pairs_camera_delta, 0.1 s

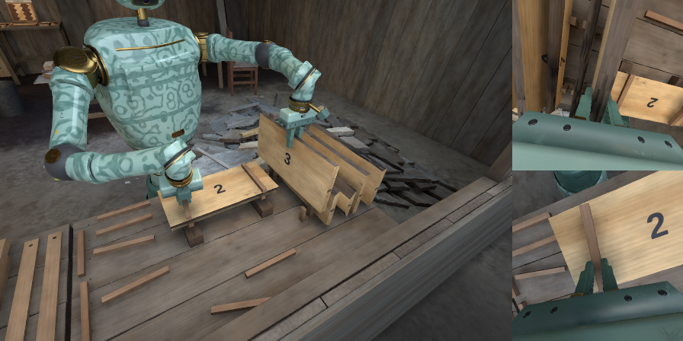R -220 91 755, -14 58 80, 92 -21 31, 15. L 122 -91 811, -6 79 60, -85 28 -45, 20. Base. Camera 671, 3 -79 -61

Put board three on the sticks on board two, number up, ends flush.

R: position x=-6 y=+3 z=+11 rotation rx=+0.2 ry=-5.2 rz=-4.1 grip=-15 | L: position x=-27 y=-44 z=-21 rotation rx=-4.1 ry=-9.9 rz=-1.0 grip=-20 | base forward=+0 left=+0 turn_left=+0.0
